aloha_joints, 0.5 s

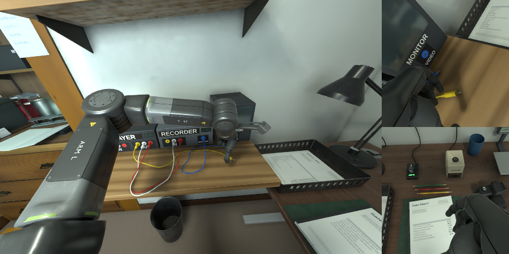R joints 138 64 -97 120 -89 101 -34, 459 -281 162, 38 42 -82, 18 -91 -38, 50, tips 15 2 125, 15 91 125, 7 43 74, -10 40 66, -21 39 60. L joints 127 37 -111 104 -98 73 -106, 544 151 46, -14 1 -99, -98 -12 14, 39, tips 15 -8 121, 15 -81 115, 6 -43 74, -10 -40 66, -22 -39 60. Torso joints 181. Base. Head 33 22. Camera 158 48 408, 71 50 -50, 53 -84 -9
[2.221, 0.649, -1.944, 1.808, -1.711, 1.273, -1.854, 0.41, 0.015, -0.008, 0.121, 0.015, -0.081, 0.115, 0.006, -0.043, 0.074, -0.010, -0.040, 0.066, -0.022, -0.039, 0.060, 2.400, 1.110, -1.689, 2.101, -1.562, 1.766, -0.602, 0.52, 0.015, 0.002, 0.125, 0.015, 0.091, 0.125, 0.007, 0.043, 0.074, -0.010, 0.040, 0.066, -0.021, 0.039, 0.060, 0.181, 0.000, 0.000, 0.000, 0.569, 0.383]

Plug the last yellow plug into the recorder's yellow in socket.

[2.097, 0.879, -1.883, 1.815, -1.723, 0.938, -2.072, 0.12, 0.018, -0.029, 0.106, 0.017, -0.064, 0.108, 0.006, -0.043, 0.073, -0.010, -0.040, 0.066, -0.021, -0.040, 0.060, 2.401, 1.110, -1.689, 2.101, -1.561, 1.767, -0.602, 0.52, 0.015, 0.003, 0.125, 0.015, 0.091, 0.125, 0.007, 0.043, 0.074, -0.010, 0.040, 0.066, -0.021, 0.039, 0.060, 0.181, 0.000, 0.000, 0.000, 0.569, 0.383]
